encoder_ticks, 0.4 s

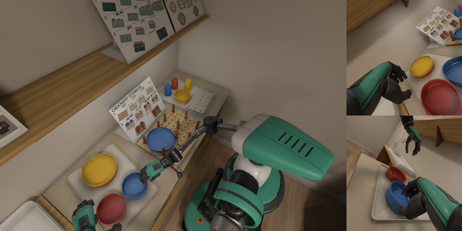R joints 76 1 -81 87 37 -42 35, 458 286 957, 21 36 -91, 44 80 41, 31, tips 15 24 124, 21 70 125, 4 70 125, -12 71 122, -27 73 109. L joints 81 87 -64 72 -52 56 130, 538 545 1080, 34 -15 -93, -84 39 -37, 31, tips 15 -23 124, 21 -70 125, 4 -69 126, -13 -70 122, -28 -72 110. Torso joints 247. Base. Camera 190 495 1895, 34 -56 -75, -83 -55 4
2910,2058,1124,3040,2473,1574,2445,31,15,24,124,21,70,125,4,70,125,-12,71,122,-27,73,109,2974,3042,1324,2868,1454,2691,3522,31,15,-23,124,21,-70,125,4,-69,126,-13,-70,122,-28,-72,110,247,0,0,2048

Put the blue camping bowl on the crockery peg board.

2904,2058,1123,3036,2465,1579,2446,30,15,25,124,21,68,125,4,68,125,-13,69,122,-27,71,109,2973,3041,1324,2866,1453,2690,3520,31,15,-24,124,20,-71,125,4,-69,125,-12,-70,122,-28,-72,110,247,0,0,2048
